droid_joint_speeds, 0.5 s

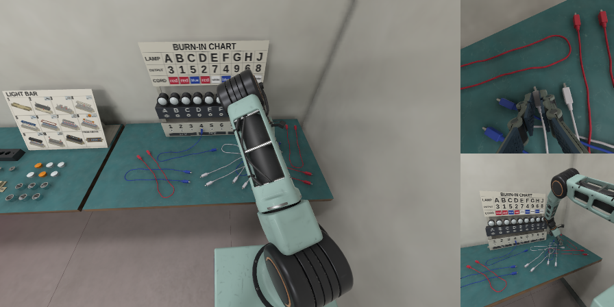R joints -17 64 -30 80 -3 48 105, 582 -156 26, -11 -49 -86, -98 21 0, 11. Torso joints 357. Camera -3 130 708, 64 -4 -77, -6 -100 0

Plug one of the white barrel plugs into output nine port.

[-0.01, -0.16, 0.00, 0.07, -0.04, 0.04, -0.13, 0.96, 0.000]
